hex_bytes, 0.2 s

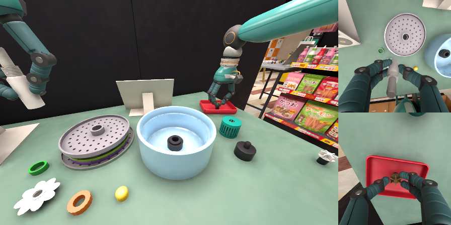R 221 208 453, 0 100 1, -98 0 -19, 22, tips 0 -20 146, 12 18 147, -12 20 146. L -234 56 180, 0 100 1, 98 0 20, 11, tips 0 14 144, 12 -13 146, -12 -14 146. Base. Head -11 30. Camera 249, 0 50 87, 100 0 0

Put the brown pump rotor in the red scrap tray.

800800800800800800C738007EF80180080E80080080E800800800800800800800FF9800800800800800800800800800800800800800800
